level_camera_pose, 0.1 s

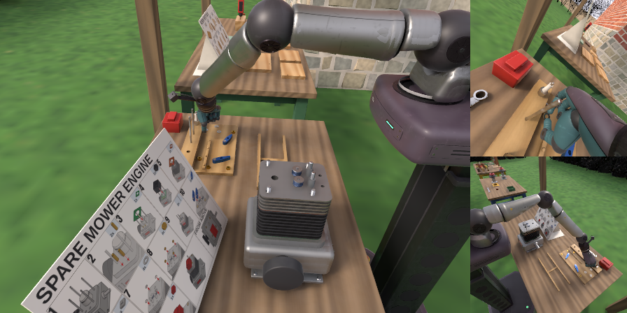R -94 592 976, 0 100 0, 2 0 100, 3, tips 17 33 107, 19 58 107, 6 45 63, -10 42 56, -22 42 51. Base. Camera 628, 1 59 81, 100 -3 0
R476648494500600500502500600003t500500500i500500500m500500500r500500500l500500500 B500500500

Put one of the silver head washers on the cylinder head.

R478637490500600500502500600000t501506496i501495497r499501499
